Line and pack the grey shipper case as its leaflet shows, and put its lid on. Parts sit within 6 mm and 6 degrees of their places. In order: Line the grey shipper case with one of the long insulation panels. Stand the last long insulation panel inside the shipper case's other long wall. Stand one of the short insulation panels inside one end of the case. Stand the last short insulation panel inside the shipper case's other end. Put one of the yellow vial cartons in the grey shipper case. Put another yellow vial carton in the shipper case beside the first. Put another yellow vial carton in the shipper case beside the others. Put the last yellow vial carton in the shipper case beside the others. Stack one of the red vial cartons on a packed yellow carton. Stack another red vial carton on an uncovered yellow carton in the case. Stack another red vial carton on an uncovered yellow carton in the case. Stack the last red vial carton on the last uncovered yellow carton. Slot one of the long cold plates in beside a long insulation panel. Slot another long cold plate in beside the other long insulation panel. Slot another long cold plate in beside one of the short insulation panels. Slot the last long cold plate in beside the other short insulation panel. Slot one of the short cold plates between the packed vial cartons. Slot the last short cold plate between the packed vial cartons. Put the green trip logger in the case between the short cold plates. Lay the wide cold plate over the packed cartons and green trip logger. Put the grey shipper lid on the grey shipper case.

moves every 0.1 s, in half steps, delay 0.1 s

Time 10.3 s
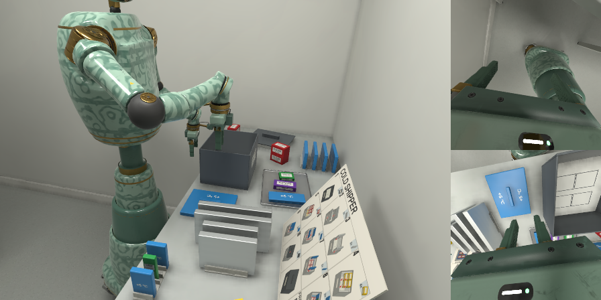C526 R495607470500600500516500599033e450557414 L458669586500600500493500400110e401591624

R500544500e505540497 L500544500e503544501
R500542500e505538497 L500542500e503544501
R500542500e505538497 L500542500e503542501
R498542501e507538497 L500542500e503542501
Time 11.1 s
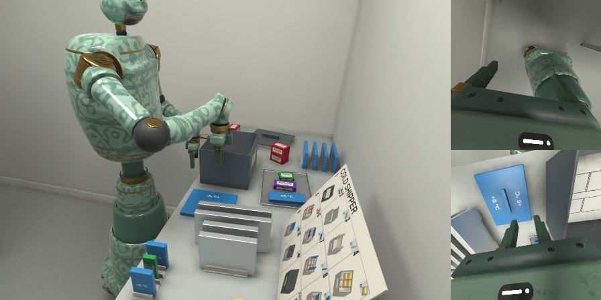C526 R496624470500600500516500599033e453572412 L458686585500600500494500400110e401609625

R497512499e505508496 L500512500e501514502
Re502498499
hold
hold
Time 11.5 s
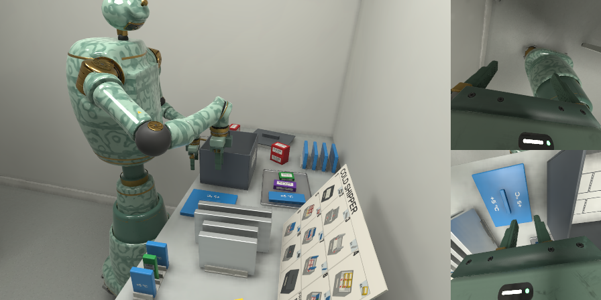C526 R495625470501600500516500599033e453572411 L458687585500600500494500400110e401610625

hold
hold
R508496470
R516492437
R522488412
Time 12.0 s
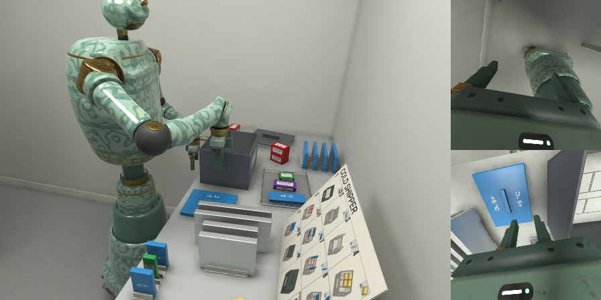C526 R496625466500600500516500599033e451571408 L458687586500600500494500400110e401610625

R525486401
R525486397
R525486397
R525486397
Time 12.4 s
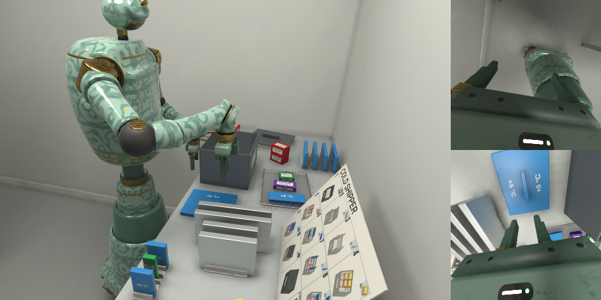C526 R502622446500600500516500599033e443568401 L458687585500600500494500400110e401610625

R526488398
R526492398
R524500404
R517522430500500500500
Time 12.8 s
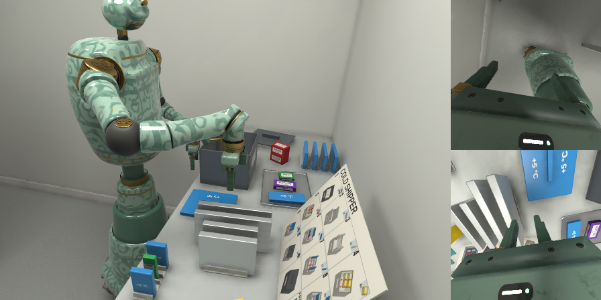C526 R507620424500600500516500599033e440566397 L458687585500600500494500400110e401610625

R509538463
R503530488
R501512497
hold
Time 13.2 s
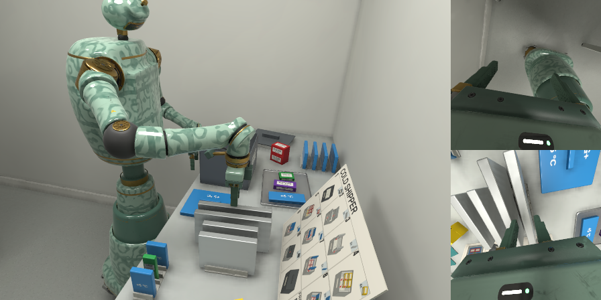C526 R509626416500600500516500599033e439568398 L458687585500600500494500400110e401610625

hold
R499512503
R499526503
R499532503498500501500
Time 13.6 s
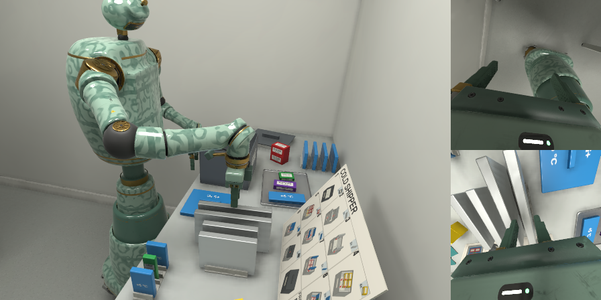C526 R509627417500600500516500599033e439569398 L458687585500600500494500400110e401610625

R500528500
R500520500
R498512501
hold
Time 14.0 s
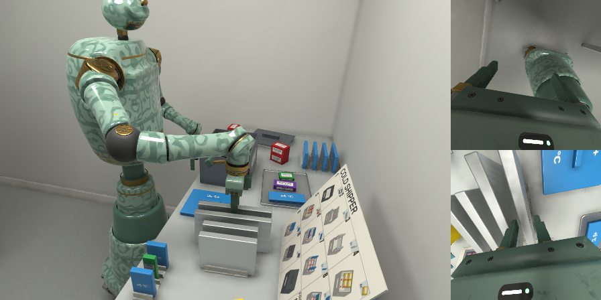C526 R509633417500600499516501599033e439571399 L458687585500600500494500400110e401610625

R500500500
hold
R500500500500500500497
hold
R500500500500500500497
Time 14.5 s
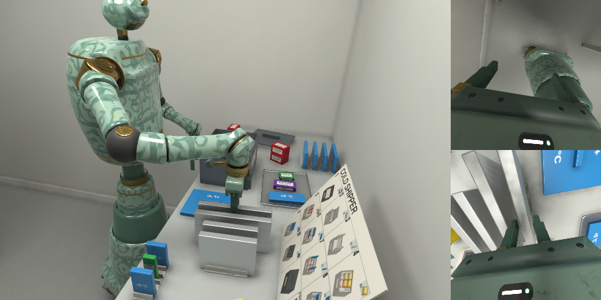C526 R509633417500600499516501599030e439571399 L458687585500600500494500400110e401610625

R500498500500500500497
R500498500500500500497
R498498501500500500497
R498500501500500500497
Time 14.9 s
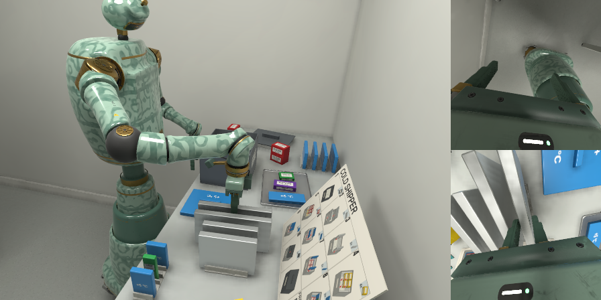C526 R509633417500600499516501599024e439571399 L458687585500600500494500400110e401610625

R500500500500500500497
R500500500500500500497
R500500500500500500497
R500498500500500500497
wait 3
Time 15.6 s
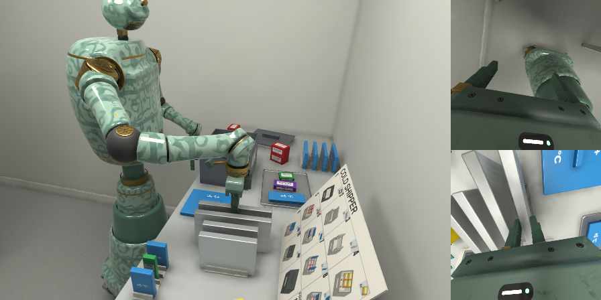C526 R509633417500600499516501599019e439571399 L458687585500600500494500400110e401610625

hold
R498498501499500498497
hold
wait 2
R498474501
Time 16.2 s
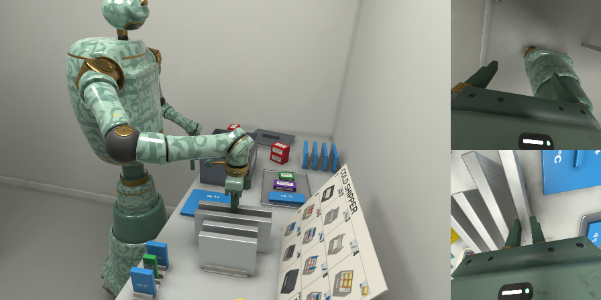C526 R509633417500600499516501599019e439571399 L458687585500600500494500400110e401610625

R499446503500502500500
R502418513500506500500
R504408527500514500500
R508412549500524500500
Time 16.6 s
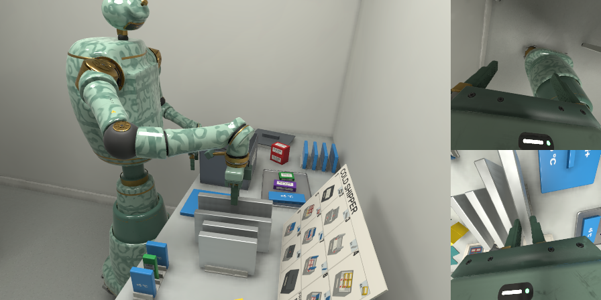C526 R509621419500600499519501598019e440565398 L458687585500600500494500400110e401610625

R513424567500532500500
R513432578501538502500
R515436577501538502500
R515438577500538500500
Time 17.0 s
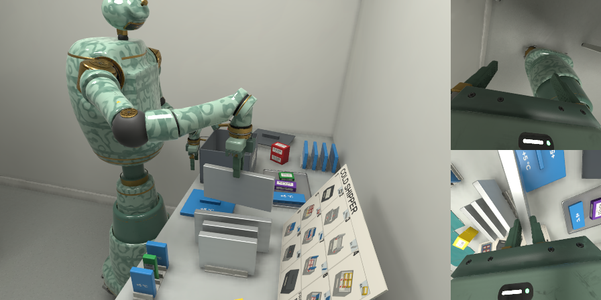C526 R512605432500600499542501591019e448558402 L458687585500600500494500400110e401610625

R513442578500538500500
R512448576500538500500
R513450578500538500500
R512458576500538500500
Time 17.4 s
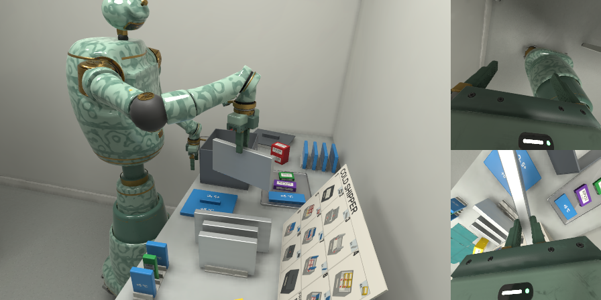C526 R515594449500600499565501576019e458550409 L458687585500600500494500400110e401610625

R512464576500538500500
R513468574502538499500
R514472575502538499500
R512478576500538500500
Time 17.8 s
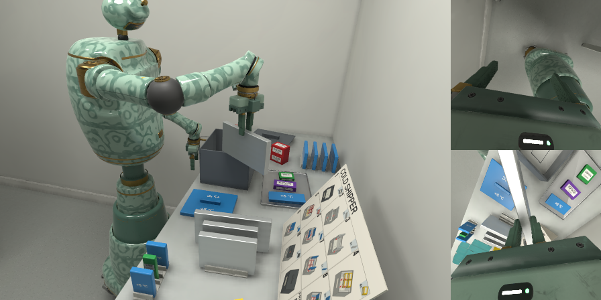C526 R518586464500600500583500555019e465542419 L458687585500600500494500400110e401610625

R513482578499538498500
R512486576499538498500
R512488576502538499500
R512492576502538499500
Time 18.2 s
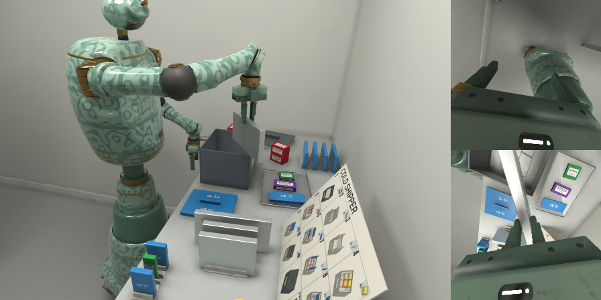C526 R520583481500600499595501530019e471537431 L458687585500600500494500400110e401610625

R512496576500538500500
R512500576500536500500
R512502576499536498500
R512506576501538497500
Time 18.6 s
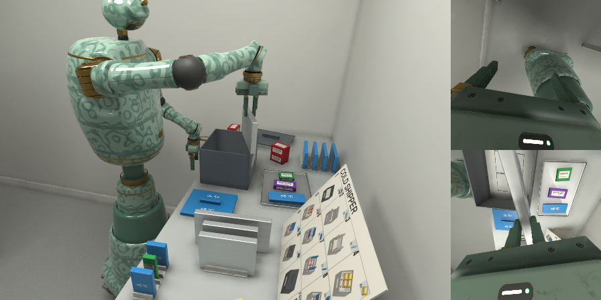C526 R523583497499600500600501503019e475534446 L458687585500600500494500400110e401610625

R513510572502536499500
R510520557502528499500
R506530539500520500500
R502524519
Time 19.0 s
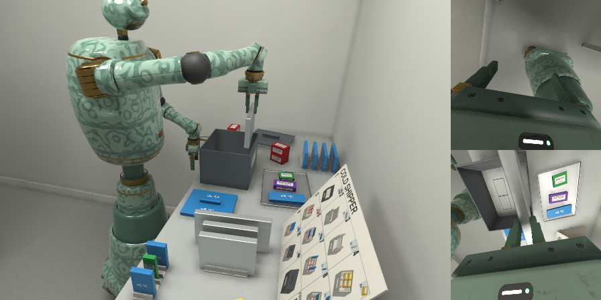C526 R526586510500600500598500479019e477535458 L458687586500600500494500400110e401610625

hold
hold
hold
hold
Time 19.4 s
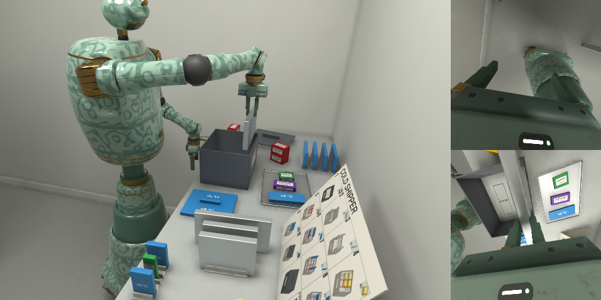C526 R526589512499600500597501477019e477536459 L458687585500600500494500400110e401610625

R501512502501502497500
R501526502502502495500
R498532501
R496532500500500496500
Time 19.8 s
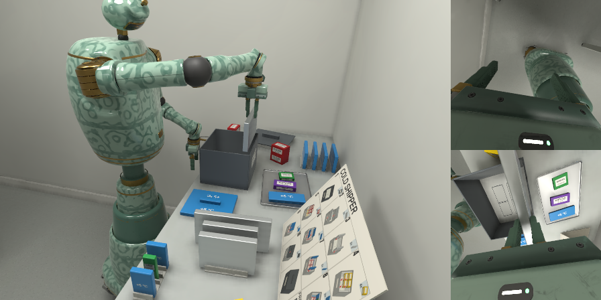C526 R526592512502600501597499476019e477539458 L458687585500600500494500400110e401610625

R496542500
R496556500497500495500
R496566500498500492500
R495574503497500490500
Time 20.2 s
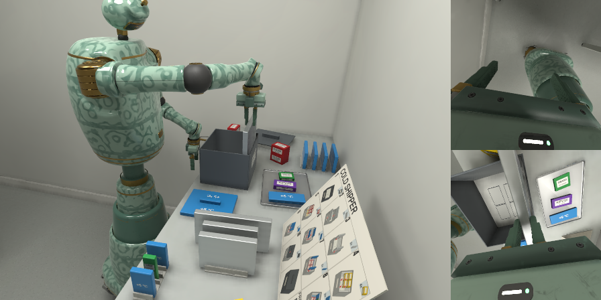C526 R526602512505600500597495476019e478545456 L458687585500600500494500400110e401610625

R494576501498500492500
R494574501498500492500
R496568500498500492500
R496558502499500494500
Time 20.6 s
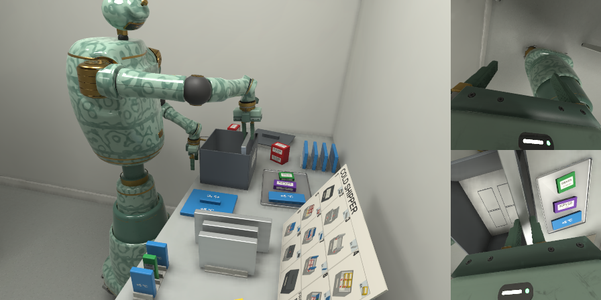C526 R525619513511599498596489476019e477554455 L458687585500600500494500400110e401610625

R498544501
R502530499
R502514499
hold
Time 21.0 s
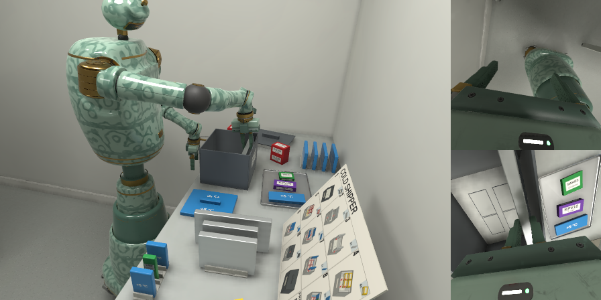C526 R525627513513599498596487476019e476558456 L458687585500600500494500400110e401610625

hold
R498498501500500500505
hold
R500498500
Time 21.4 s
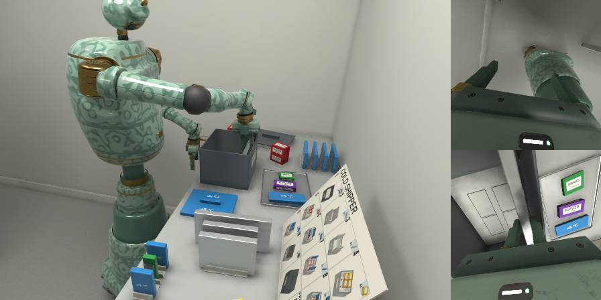C526 R525627513513599498596487476024e476558456 L458687585500600500494500400110e401610625

hold
R500496500
R497484499
R496468500
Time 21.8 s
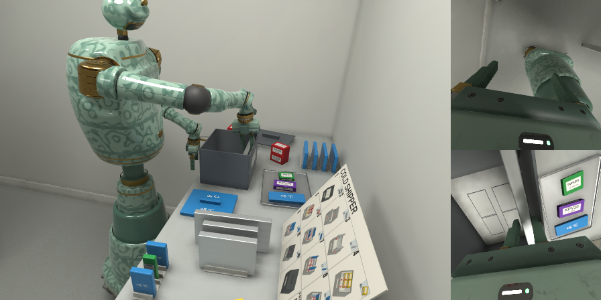C526 R525626513513599498596487476024e477557456 L458687585500600500494500400110e401610625

R496448500
R497434493500502500500
R493444463501514502500
R488468430504528503500e492468433
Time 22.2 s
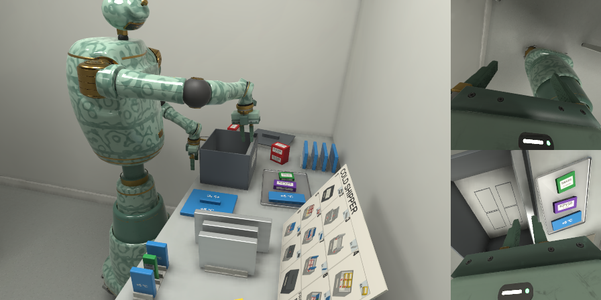C526 R524615510513599498595487473024e477550452 L458687586500600500494500400110e401610625

R485488409505536502500e488476419
R485498405505536502503
R485500405504536505500
R483500406504538505500
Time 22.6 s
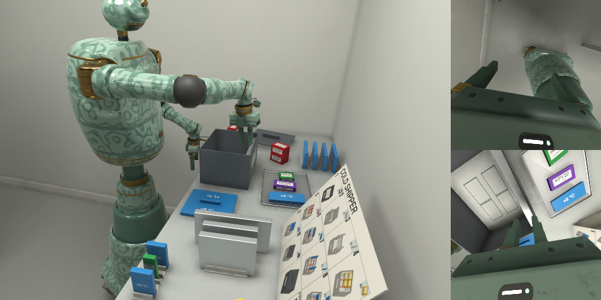C526 R521613491511599499585490449024e473547434 L458687585500600500493500400110e401611625

R483500406504538503500
R483500406504538503500
R483500406503536505500
R483500406503538505500
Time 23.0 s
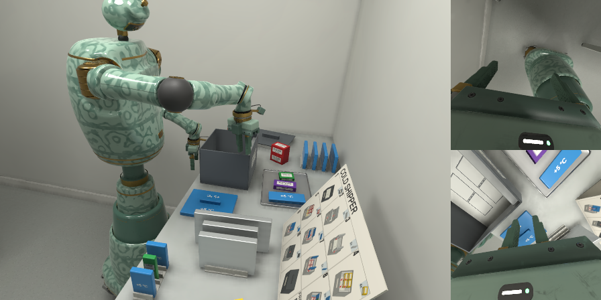C526 R518613471509600499568493427027e465545419 L458687585500600500493500400110e401611625

R484500408502538504500
R484500408502536504503
R484500408502536504500
R484500408502536504500
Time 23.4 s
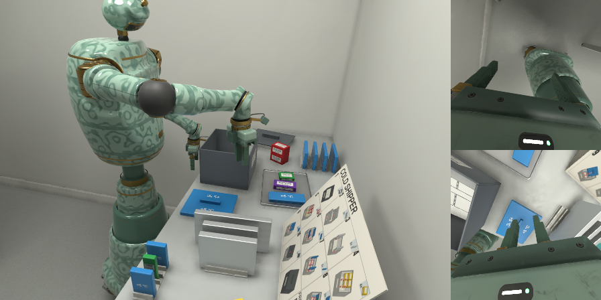C526 R514613452506600499547497412030e456545407 L458687585500600500494500400110e401611625

R483500406502538504500
R484498408502538504500
R484498408502536504500
R486500407501536502503
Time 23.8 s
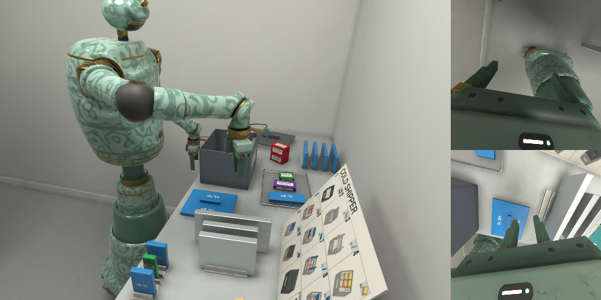C526 R511613432503600500521499402030e447545399 L458687585500600500494500400110e401611625

R486500407499536503500
R484504408500536504500
R485522414502536504500e474504484
R487542422501532502500e481510489
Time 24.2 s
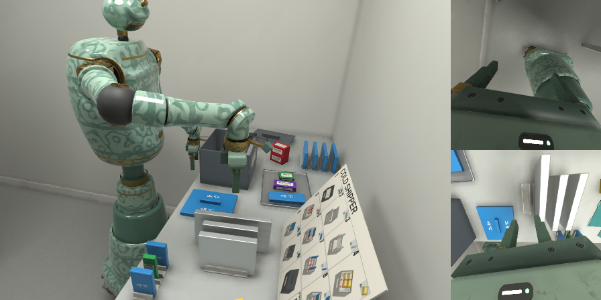C526 R508615413501600500494500400033e439545394 L458687585500600500493500400110e401611625

R490554447498520501500
R494556474498510501500
R497538493
R500512500
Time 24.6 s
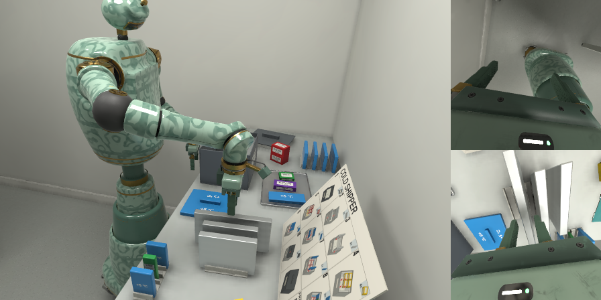C526 R507626405500600500484500401033e439549394 L458687585500600500494500400110e401610625

hold
hold
R501512502
R502526504
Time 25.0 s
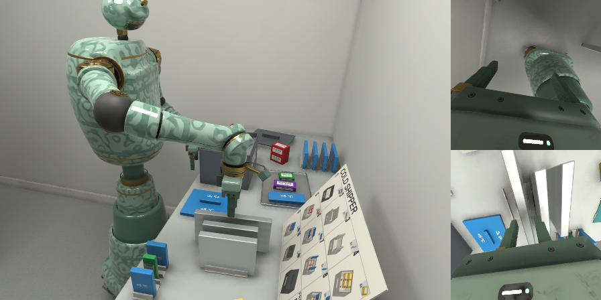C526 R507627405500600500484500401033e439549394 L458687585500600500494500400110e401610625

R501532502501500497500
R501528502
R498520501
R498512501
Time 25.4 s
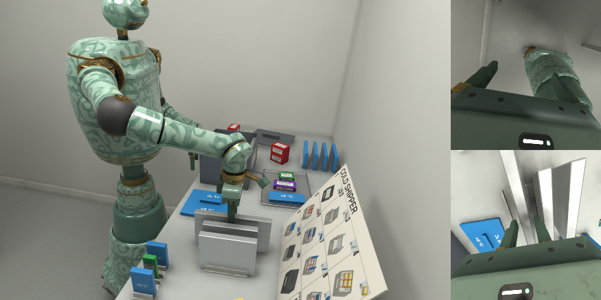C526 R507633406501600500484500401033e440552395 L458687585500600500494500400110e401610625

hold
hold
hold
R500498500500500500497
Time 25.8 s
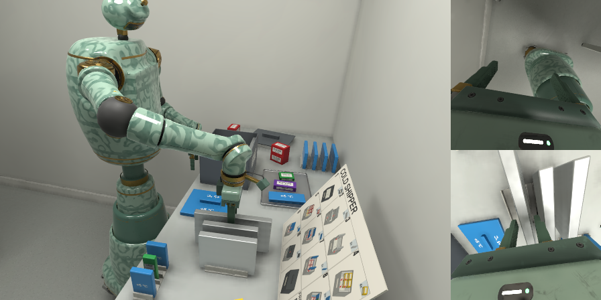C526 R507633406501600500484500401033e440552395 L458687585500600500494500400110e401610625

hold
R500500500500500500497
hold
R500500500500500500497
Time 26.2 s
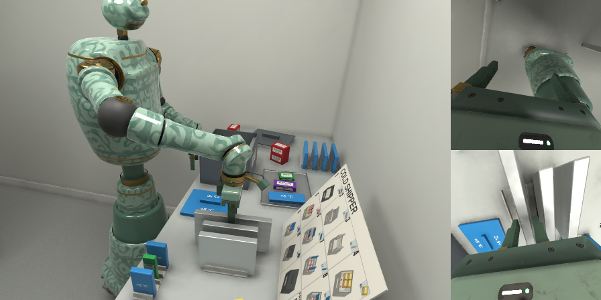C526 R507633406501600500484500401027e440552395 L458687585500600500494500400110e401610625

hold
R498498501500500500497
hold
R500498500500500500497
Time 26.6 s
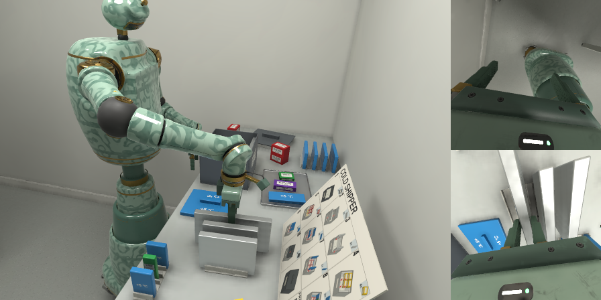C526 R507633406501600500484500401021e440552395 L458687585500600500494500400110e401610625

R500500500
R500500500500500500497
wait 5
R500502500
hold
hold
R500476500
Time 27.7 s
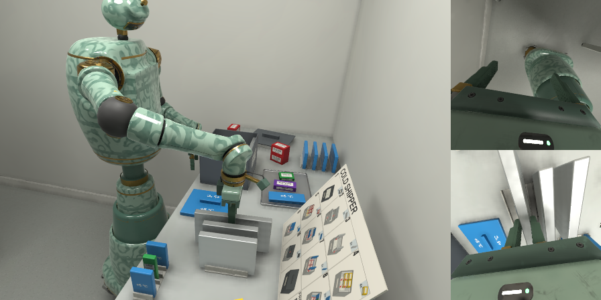C526 R507633406501600500484500401019e440552395 L458687585500600500494500400110e401610625

R498450505500498500500
R495430531500488500500
R489426561500478500500
R486426580500470500500
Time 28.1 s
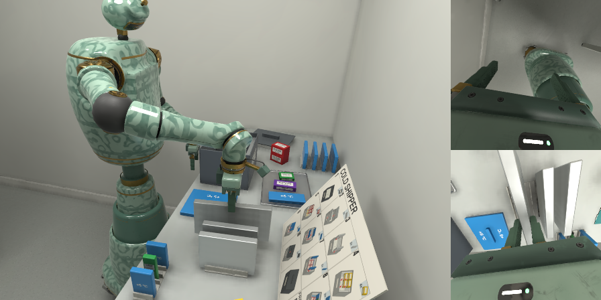C526 R506621412501600500492500400019e438548393 L458687585500600500494500400110e401610625

R485430587500468500500
R484434590501468502500e512466507
R484434590501466502500
R484436590500466500500
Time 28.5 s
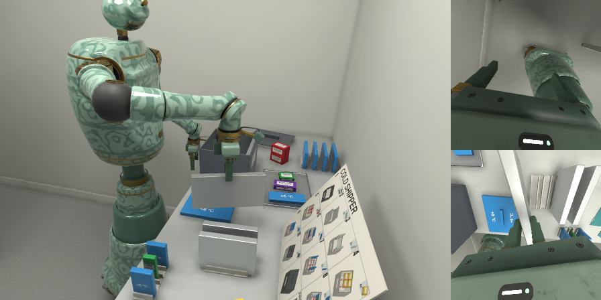C526 R503607430501600500515500401019e440541395 L458687585500600500493500400110e401611625

R484436595500466500500
R482440595500464500500
R483444597501464502500
R484450599501464502500
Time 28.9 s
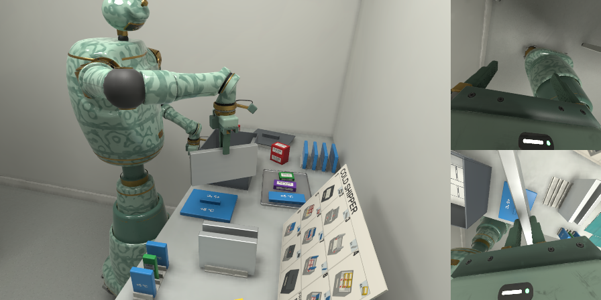C526 R499595450501600500540500408019e447535400 L458687585500600500493500400110e401611625

R483456602500462500500
R481464603500462500500
R480470605500462500500
R480476605501462502500
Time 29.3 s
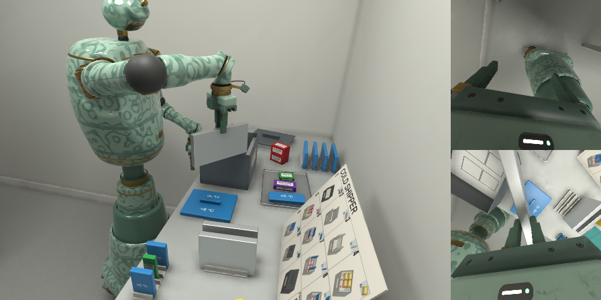C526 R495587472501600500564499423019e457529411 L458687585500600500494500400110e401611625

R481480603501462502500
R481486603500462500500
R483492602502462499500
R482498604502462499500
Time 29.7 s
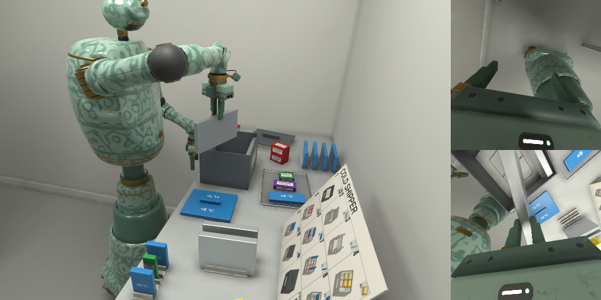C526 R492584493500600500583500444019e466526426 L458687585500600500493500400110e401611625

R481502603501462502500
R480502605500462500500
R481504598502464499500
R485516579502470499500
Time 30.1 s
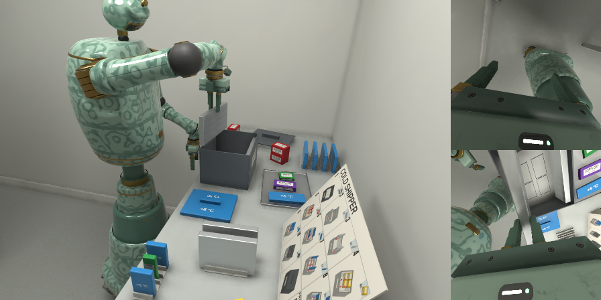C526 R488585515500600500595500468019e474527444 L458687586500600500494500400110e401611625

R490526552502480499500
R496520524
R499506507
R500498500500500500500
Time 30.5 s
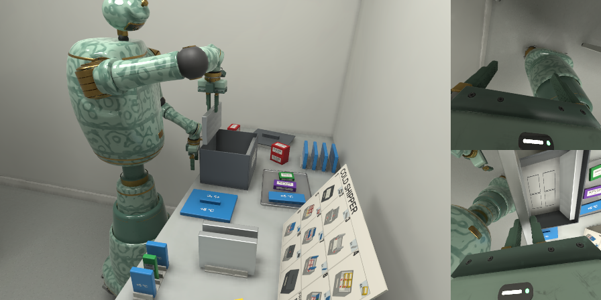C526 R486589522500600500597500477019e475530451 L458687585500600500494500400110e401611625

hold
hold
R501516497503500501500
R500530496
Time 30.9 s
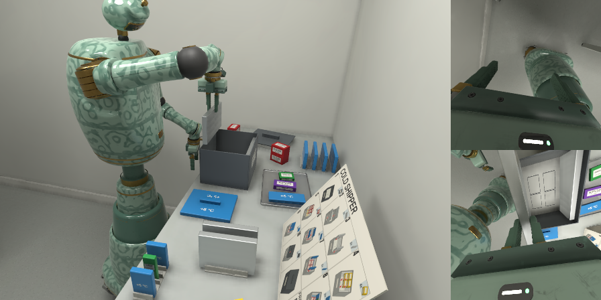C526 R486589522500600501597500477019e476531451 L458687586500600500494500400110e401611625

R500534496502502504500
R502530499
R502540499502500504500
R502554499503498505500
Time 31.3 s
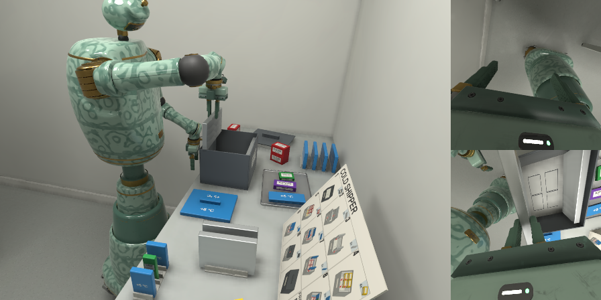C526 R487597522498600502597503476019e476536450 L458687586500600500494500400110e401611625

R504568498502500508500e504560498
R504574498502500508500e502566504
R504576498502500508500
R502574499502500508500
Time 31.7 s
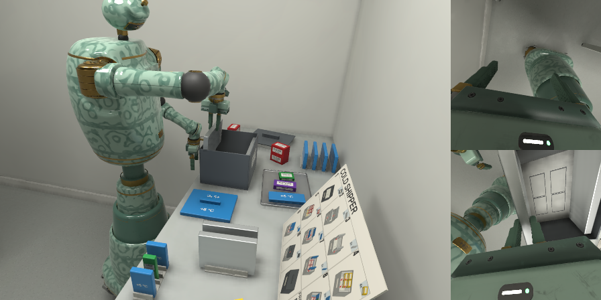C526 R488613521492600503597509477019e477549450 L458687585500600500494500400110e401610625

R502570499502500508500
R502560499
R500546500501500502500
R496530502
